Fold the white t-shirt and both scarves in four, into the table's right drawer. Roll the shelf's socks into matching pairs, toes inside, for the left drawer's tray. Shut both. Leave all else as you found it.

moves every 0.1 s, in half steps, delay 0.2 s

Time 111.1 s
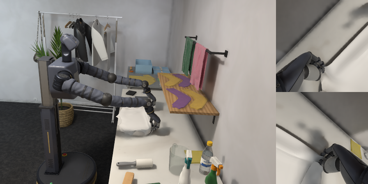C520 R542722651480598500598520501000t517551619i523563627m502554624r487551622l472553609e454655627 L541722751480598502402480509000t516449620i522439627m502447624r488451621l472449609e449664770

hold
hold
R506514503498500496500 L510514503500500496500
R512524503499500490500 L516524504499500490500
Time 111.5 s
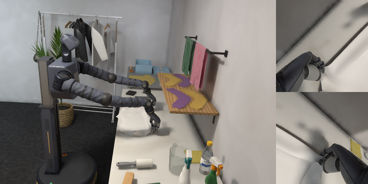C520 R542722651480598500598520501000t517551619i523563627m502554624r487551622l472553609e454655627 L542722751480598502402480509000t516449620i522439627m502447624r488451621l472449609e449663770

R516528502499500486500 L518530502497500488500
R516528502501500486500t504529480 L518530504499500488500m503510495
R510518501501500492500t503520489i497474490m502493497r500501500l500501500 L514520501499500490500t503479488i497525490m502507497r499498501l500498500
R506508503500500496500t499500500i498486496m502500499r500506500l500506500 L510508501t500499499i498512495m501500499r499493501l500494500
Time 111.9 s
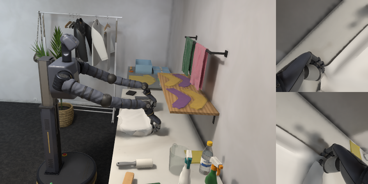C520 R545727651489599500599511501000t517551619i523563627m502554624r487551622l472553609e454658628 L545727752488599501401488509000t517449620i523439627m503447624r488451621l472449609e449665768

R504502504t498485505i498495499m501504501r500508500l499507500 L508504503500500498500t498515504i498503498m500495501r500491500l500490500
R504504504500500498500t498482505i498495498m502505501r500507500l500507500 L508504503500502498500t497517505i497503498r500492500l500494500
R506502503t497478505i498497498m502508501r500507500l500507500 L508504503t497523505i497500498m501491501r500493500l500493500
R504502502498500498500t497483503i499498498r500503500l501504500 L508502505498500498500t498517503l500495500
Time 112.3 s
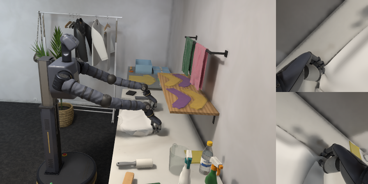C520 R547727651491600500600509501002t517542622i522562626m503557625r487558622l472560609e454658628 L546728751491600501401491510002t516458622i522441625m504443625r488442621l472441609e448666768

R504500504t499487501i499503499m501509500r500505500l501505500 L508500503t500508500i500495500m500494500r500495500l500493500
R504500502500500498500t500498500m501508500l500503500 L506502503500500498500t501501500i501496501r500496500
R504500502500500496500t501500499i499506499m501510500r500505500l500505500 L508504501500500498500t501501500i501495501m500496500r500495500l500495500
R504502500t501501499i500506499m500509500r500505500l500505500 L508504503500500498500t500502500i500495500m500496500r500495500l500496500
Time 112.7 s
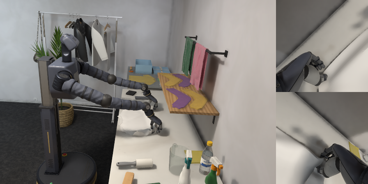C520 R548727651493600500600507501024t514525625i521563625m505565625r487564622l473566609e454658629 L547727751493600500401493510021t515472625i521437625m504436625r487436622l472434609e449666768

R504502502500500498500t500498500i500507500m500509500r500505500l500505500 L508502503t500504500i500495500m500496500r500495500l500495500
R504496504t500495500i500507500m500509500r500506500l500506500 L508498503500500498500t500502500i500497500r500497500l500497500
R502480504500500496500t500494500i500507500m500508500r500505500l500506500 L506482503498500496500t500506500i500495500m500495500r500495500l500494500
R500462502501500494500t500494500i500507500m500507500r500506500l500506500 L502464504499500494500t500503500i500497500m500497500r500497500l500497500
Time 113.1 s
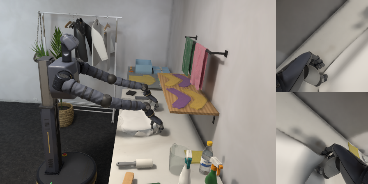C520 R549726651495600500600505501034t515525625i521572625m505575625r487570622l472572609e454658629 L548727751494600501401494510029t515475625i521431625m504431625r487431622l472429609e449665767

R498452500499500494500t500494500i500508500m500507500r500506500l500506500 L498452504499500494500t500508500i500493500m500493500r500493500l500493500
R494450503501498494500t500495500i499507500m500506500r500505500l500505500e493480431 L496452502499502494500t500503500i500497500m500498500r500497500l500498500e493494527
R474456503500488496500t500496500m499504500 L483460504498512496500t500506500i500494500m500494500r500495500l500495500
R449464503500476498500t500497500i500500501m499499501r500503500l500503500 L467468505498522498500t500502500i500498500m500498500r500498500l500498500
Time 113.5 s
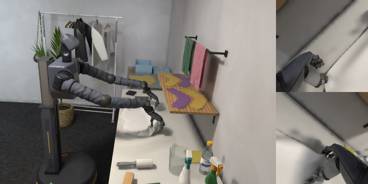C520 R549717651499600500600501501050t515518624i521581624m505583625r487577622l472579609e453654620 L548717752500600500401500510041t515481625i521425625m504425625r487425622l472423609e446666775

R436468502500470498500i501497501m499496501 L457470506498526498500t500504500i500496500m500496500r500496500l500496500
R434468502502468498500t500497500i501498501r500503500l500502500 L457468506498526498500
R435468504502468500500m500498500 L457468506498528500500t500504500i500497500m500497500r500497500l500497500
R437468504502468500500t500497500i500501500m500501500r500503500l500502500 L457470506498528500500i500497500m500497500r500497500l500497500
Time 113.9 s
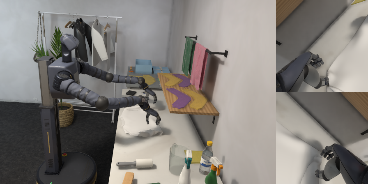C520 R537709651502600500598498521051t515515624i521581625m504581626r487580622l472582609e448653603 L540709752502600500404502527048t515484625i521422625m504422625r487421622l472419610e439668787

R437468504500468500500e456484419 L457470506498528500500t500503500m500497500
R435466504500468500500t500497500i500502500m500502500r500502500l500503500 L457470506498526500500t500503500i500497500m500497500r500497500l500497500
R435466504502468500500 L457468506498526498500
R438468502502468500500t501497500i500503500m500502500r500502500l500502500 L457468506498526498500t500503500i500497500m500497500r500497500l500497500
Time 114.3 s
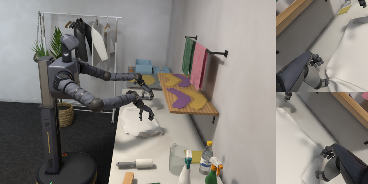C520 R523701651503600501590497543055t514512624i521582625m504582626r487583622l472584609e442649590 L530702753503600499411503546055t515488625i521419625m504418625r487418622l472416610e434667796

R438468502502468498500i500502500 L457470506498528500500m500498500
R441470504500470498500 L461472506498526500500
R463484504500480500500 L477484506498516500500
R487496505
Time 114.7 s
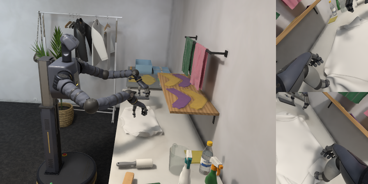C520 R510694651505600503578495562060t515509624i521584626m504584625r487584622l472586609e435647581 L521694754504600497422505562060t515490625i521416625m504416625r487415622l472413609e429666802

L502504502
hold
B501500500
B510500500
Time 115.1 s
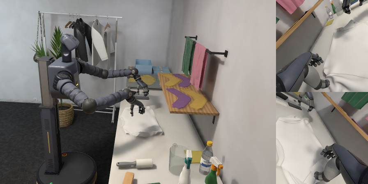C520 R508693652504600503576495565060t515509624i521584626m504584625r487584622l472586609e435647581 L520693754504600497424505564060t515491625i521416625m504416625r487415622l472413609e428666803

B525500500
B537500500
B540500500
B533500500
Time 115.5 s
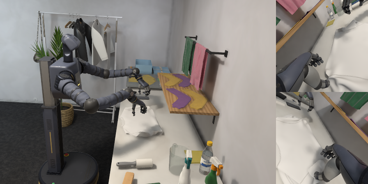C520 R517692652505600503576494565060t515509624i521584626m504584625r487584622l472586609e444647581 L529693754505600497424506564060t515491625i521416625m504416625r487415622l472413609e437666803

B518500500
hold
hold
hold
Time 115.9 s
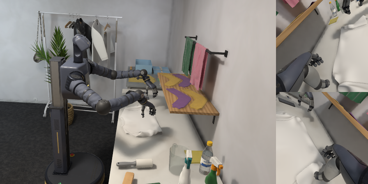C520 R529695652503600503576496565060t515509624i521584626m504584625r487584622l472586609e453647580 L541695754503600497423505564060t515491625i521416625m504416625r487415622l472413609e446666803

hold
hold
hold
hold
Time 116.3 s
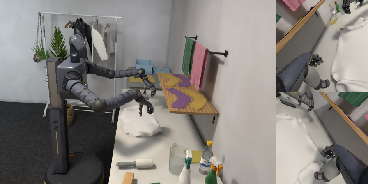C520 R526693652504600503576495565060t515509624i521584626m504584625r487584622l472586609e452647581 L538693754504600497423506564060t515491625i521416625m504416625r487415622l472413609e446666803

R492496503 L494498503
hold
R498502504t500501500i500499500 L502504502t500503500i500497500m500497500r500497500l501498500
R482514516500506496500 L505508490500508500500
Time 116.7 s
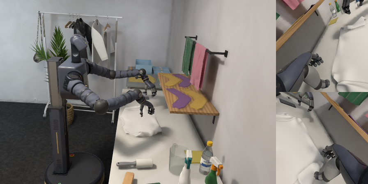C520 R526693651504600503576495565060t515509624i521584626m504584625r487584622l472586609e453647581 L538693754504600496424506564060t515491625i521416625m504416625r487415622l472413609e446666803

R457524530503514492500m500499500r500499500l500499500 L500512476500518500500l500498500
R438528540505518490500 L497512466502522500500t500503500i500497500m500497500r500497500l500497499
R436528542505520490500t500501500i500499500 L498512464502524502500t500503500i500497500m500497500
R440530542505520490500t500505500i500498500m500499500 L501516466502524502500t500505500i500496500m500496500r500496500l500496499
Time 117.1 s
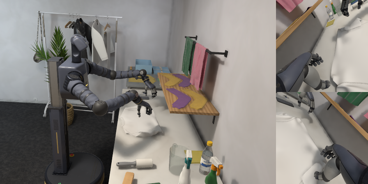C520 R519696656509599505581490558059t515510624i521583626m504583626r487584622l472586609e450650579 L538695749504600497430505572066t515494625i521413625m504413625r487412622l472410609e448666800

R441532545505518490500t500501500r500499500l500499500 L503518466502524502500t500503500
R439530544505518490500t500505500i500498500m500498500 L501516466502522500500t500505500i500496500m500495500r500495500l500496498
R440530542503518488500t499500500i500499500m500499500r500498500l500499500 L499512466502522500500
R440530542503518488500 L497514466500524502500t500505500i500495500m500495500r501495500l500496498
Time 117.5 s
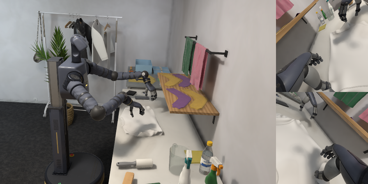C520 R506702665518598507587481545054t515513625i521582626m504582626r487583622l472585609e447660580 L538697741503600498444503583075t515498625i521408625m504408625r487408622l472407608e453667795

R440530542505518490500m500499500l500499500e470540497 L499516466500524502500l500498499
R442530543505520490500 L501516464502524500500t500505500i500495500m500495500r500495500l500498499
R442530543503520490500t500501500i500499500r500499500l500499500 L501514464502522500500
R440530542503518488500t500504500i500498500m500499500 L501514466502522500500t501504500i500495500m500495500r500495500l500497499
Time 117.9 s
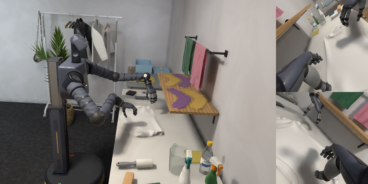C520 R493708673527596507591472531053t515513625i521581626m504581626r487582622l472583609e446672587 L538700733502600498460502591086t514504625i521403626m504403625r488403622l472403606e457667789

R442530541505518488500t500501500m500499500r500498500l500499500 L499514466502524502500t501503500
R442530541505520488500t500505500i500497500m500498500 L499512466502524502500t500504499i500496499m500495500r500495500l500496498
R444530541505518490500t500499500i500499500m500499500e466544519 L499514466500522500500l500496498
R461520530503512494500e474522501 L502510478500514500500
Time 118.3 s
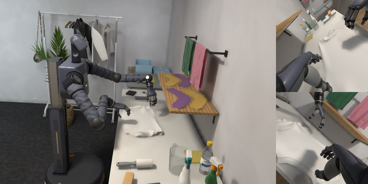C520 R481713682536593506592464517049t515515625i521579626m504580626r487580622l472582609e442687599 L537702725500600500476500597096t515508624i521397625m504398626r488397622l472400605e462666781

Ri500501500e482500476 L501506492
R500504504 L500504500500502500500
L500504502
hold
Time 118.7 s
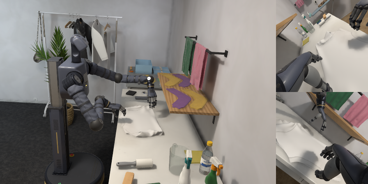C520 R476715685539592505591461511050t515514625i521579626m504579626r487580622l472582609e441692605 L537703722501600500483500599096t515510624i521400626m504395625r487395622l472397603e463666778

hold
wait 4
R499510506501502494500t500497500i500503500m500503500r500503500l500502500
R499518508501502490500t500496500i500504500m500504500r500504500l500503500
R497522510501500488500t500495500i500505500m500505500r500505500l500505500
